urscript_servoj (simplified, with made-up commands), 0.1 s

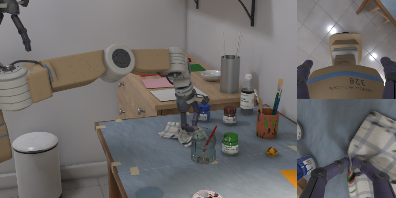R joints 104 20 146 25 45 39 31, 630 -496 786, 36 -7 -93, -91 17 -37, 0, tips 0 -1 145, 0 15 146. L joints 154 -17 -129 56 82 105 43, 283 -24 1090, 0 0 -100, 0 -100 0, 126, tips 0 75 146, 0 -74 147. Torso joints 337. Camera -699 -1101 1359, 82 48 -31, 50 -86 -1
right: servoj([1.8109, 0.3491, 2.5557, 0.4343, 0.7823, 0.6872, 0.5455])
right: rq_move(255)
right: set_thumb([0.000, -0.001, 0.145])
right: set_index([0.000, 0.015, 0.146])
left: servoj([2.6864, -0.2882, -2.2542, 0.9721, 1.4230, 1.8240, 0.7441])
left: rq_move(0)
left: set_thumb([0.000, 0.075, 0.146])
left: set_index([0.000, -0.074, 0.147])
set_torso([0.337])

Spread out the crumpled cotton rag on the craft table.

right: servoj([1.8095, 0.3469, 2.5577, 0.4323, 0.7799, 0.6886, 0.5455])
right: set_thumb([0.000, 0.008, 0.140])
right: set_index([0.000, 0.000, 0.140])
